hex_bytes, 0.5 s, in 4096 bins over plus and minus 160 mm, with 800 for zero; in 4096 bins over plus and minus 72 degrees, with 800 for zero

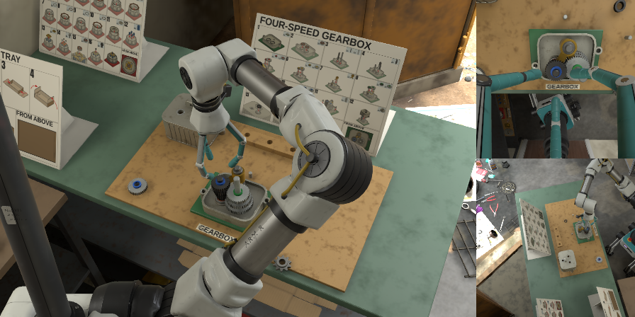R -117 981 803, 1 100 0, 55 0 -83, 50, tips 0 -31 199, 27 16 199, -27 16 199. Base. Camera 1157, -5 77 64, 100 7 0

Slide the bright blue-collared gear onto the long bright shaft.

805807800800800800B6680080080080080080080080080081581283C
